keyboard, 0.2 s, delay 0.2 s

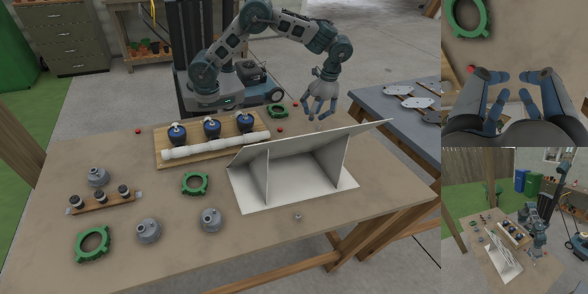R 376 562 730, -1 100 1, 80 1 -60, 34, tips 0 -26 157, 26 0 157, 0 27 158, -27 0 157. Base. Camera 647, -1 72 70, 100 1 0

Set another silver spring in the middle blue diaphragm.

> d8 f6 w1
